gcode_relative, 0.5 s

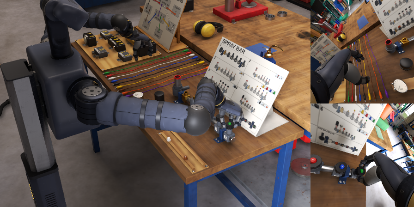R 618 -217 955, 0 1 -100, 95 -30 -1, 26, tips 14 25 124, 24 67 125, 6 66 125, -10 41 58, -21 40 52. L 496 327 1062, 0 0 -100, -98 -18 0, 60, tips 15 -9 124, 24 -84 125, 6 -85 126, -10 -40 66, -21 -39 60. Base. Camera -231 -1348 1985, 35 76 -55, 89 -45 -5

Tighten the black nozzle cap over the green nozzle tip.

T1 G91 G1 X-0.5 Y0.6 Z-0.3 A-0.4 B-0.2 C-49.6 S11.5
T1 M100 (thumb) -1.5 -10.1 2.9
T1 M100 (index) 0.8 4.5 1.7
T1 M100 (middle) 0.8 4.0 1.5
T1 M100 (ring) 0.2 1.2 -1.3
T1 M100 (little) -0.7 1.8 -1.5
T2 G91 G1 X0.0 Y0.0 Z0.0 A0.0 B0.0 C0.0 S60.1
